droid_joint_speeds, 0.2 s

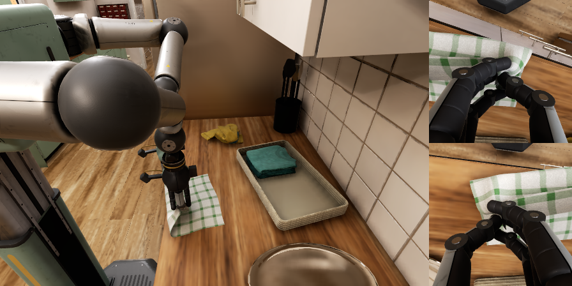R joints 92 15 -116 109 -65 -6 82, 413 -45 994, -1 -1 -100, -19 98 0, 0, tips 0 -6 144, 23 -7 143, 0 9 149, -23 -5 144. L joints 89 25 -116 120 -68 -13 107, 371 97 990, -1 0 -100, -25 97 0, 0, tips 0 5 143, 23 4 143, 0 -12 148, -23 6 143. Torso joints 917. Base. Camera 524 -529 1524, 0 84 -55, 100 -3 -4

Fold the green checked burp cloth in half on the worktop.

[0.00, -0.03, 0.02, -0.19, 0.00, 0.09, -0.14, 1.00, 0.000, 0.000, 0.000, 0.000, 0.000, 0.000, 0.000, 0.000, 0.000, 0.000, 0.000, 0.000, 0.02, 0.04, 0.01, -0.12, 0.01, 0.07, -0.15, 1.00, 0.000, 0.000, 0.000, 0.000, 0.000, 0.000, 0.000, 0.000, 0.000, 0.000, 0.000, 0.000, 0.000, 0.000, 0.000, 0.00]
